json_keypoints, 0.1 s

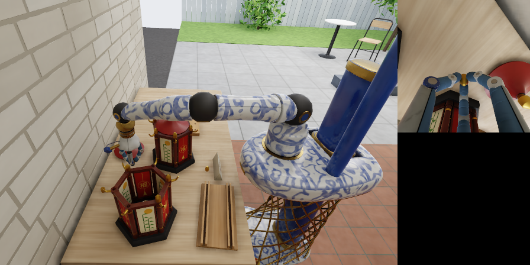R 663 -133 61, 0 -1 -100, 5 -100 1, 13, tips 0 -14 146, 13 7 146, -13 8 146. Base. Camera 523 616 765, -16 -79 -60, -99 16 4
{"arm": {"points": [663.4, -131.6, 181.3, 662.2, -116.8, 61.2, 663.8, -149.3, 61.5], "thumb": [0.0, -13.6, 146.3], "index": [12.5, 7.0, 146.3], "middle": [-12.7, 7.6, 146.4]}, "base": [0.0, 0.0, 0.000]}

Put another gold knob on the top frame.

{"arm": {"points": [654.6, -99.0, 222.1, 654.6, -90.4, 101.9, 653.5, -110.4, 102.2], "thumb": [0.0, -7.5, 143.7], "index": [5.5, 4.0, 142.3], "middle": [-4.9, 3.5, 143.0]}, "base": [0.0, -0.1, 0.000]}
